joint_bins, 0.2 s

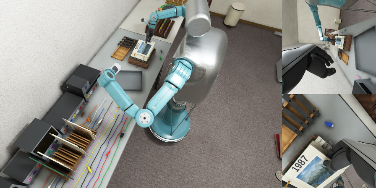R joints 79 60 -90 88 102 -69 111, 474 -274 119, -6 84 -54, -3 -55 -84, 0, tips 15 38 123, 24 53 125, 6 55 126. L joints 26 66 -6 107 119 -67 -97, 466 291 301, 61 -33 -72, 26 94 -21, 15, tips 15 -32 124, 23 -62 125, 7 -62 125. Torso joints 328. Base. Camera 14 869 1110, 21 -52 -83, -89 -45 5

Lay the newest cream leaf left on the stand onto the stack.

129 128 127 132 122 128 134 1 126 119 131 129 135 131 128 133 130 128 128 128 128 128 128 128 39 128 128 128 128 128 128 128 128 128 128 128 128 128
